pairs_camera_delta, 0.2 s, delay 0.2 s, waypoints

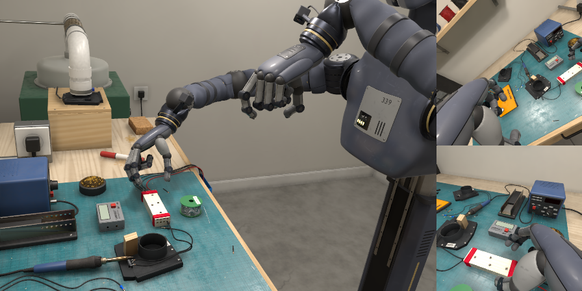R -159 79 963, 16 97 -16, -91 9 -40, 55, tips 15 12 124, 23 82 125, 6 82 125, -10 40 66, -22 39 60. L 92 -50 706, -9 92 39, 93 -6 36, 35, tips 15 -12 112, 15 -82 112, 6 -43 74, -10 -40 66, -21 -39 60. Camera 533, 9 -92 -39

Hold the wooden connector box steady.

R: position x=-1 y=+13 z=+2 rotation rx=-0.3 ry=+0.1 rz=+0.2 grip=+1 thumb thumb_x=+0 thumb_y=+0 thumb_z=+0 index index_x=+0 index_y=+0 index_z=+0 middle middle_x=+0 middle_y=-1 middle_z=+0 ring ring_x=+0 ring_y=+0 ring_z=+1 little little_x=+0 little_y=+0 little_z=+0 | L: position x=+0 y=+0 z=+0 thumb thumb_x=-1 thumb_y=+0 thumb_z=+0 index index_x=+0 index_y=+0 index_z=+0 middle middle_x=+0 middle_y=+0 middle_z=+0 ring ring_x=+0 ring_y=+0 ring_z=+0 little little_x=+0 little_y=+0 little_z=+1
